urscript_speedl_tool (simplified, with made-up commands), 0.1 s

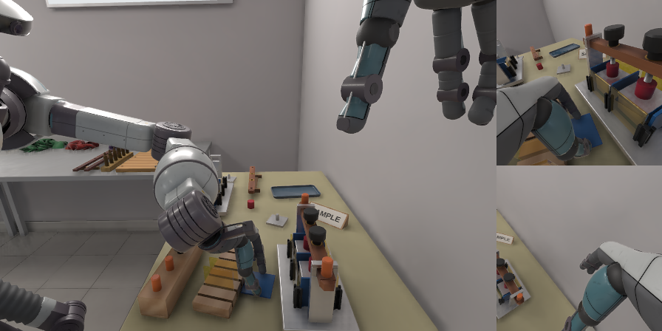R 153 31 247, 0 100 0, 93 0 37, 119, tips 21 -14 152, 30 130 154, 6 130 155. L 16 439 492, 33 94 -8, -24 0 -97, 28, tips 22 -23 154, 22 -88 155, 9 -55 79. Base. Camera 461, -1 32 95, 100 2 0

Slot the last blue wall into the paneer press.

right: speedl(in_tool([0.000, 0.000, 0.000, 0.00, 0.00, 0.00]), a=5)
right: rq_move(0)
right: set_thumb([0.000, 0.000, 0.000])
right: set_index([0.000, 0.000, 0.000])
right: set_middle([0.000, 0.000, 0.000])
left: speedl(in_tool([0.011, 0.000, -0.026, 0.00, 0.00, 0.00]), a=5)
left: rq_move(226)
left: set_thumb([0.000, 0.000, 0.000])
left: set_index([0.000, 0.000, 0.000])
left: set_middle([0.000, 0.000, 0.000])
set_base([0.000, 0.000, 0.00])
